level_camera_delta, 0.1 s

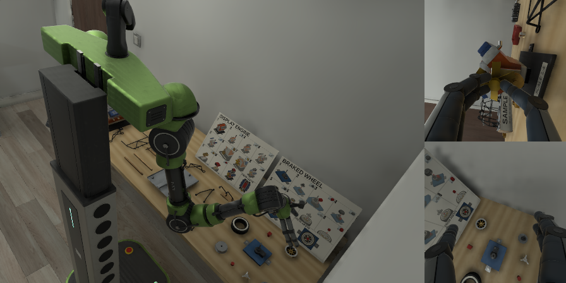R 463 892 711, 62 77 -18, -28 0 -96, 126, tips 0 -75 146, 12 74 147, -12 74 147. L -525 1063 1503, 73 -9 68, 5 100 8, 14, tips 0 16 146, 12 -15 147, -12 -15 147. Base. Camera 1153, 10 60 80, 99 -16 0

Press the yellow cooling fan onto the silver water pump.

R500500500500500500500t500500500i500500500m500500500 L501501501500500500487t500495497i500497500m500514493 B500500500
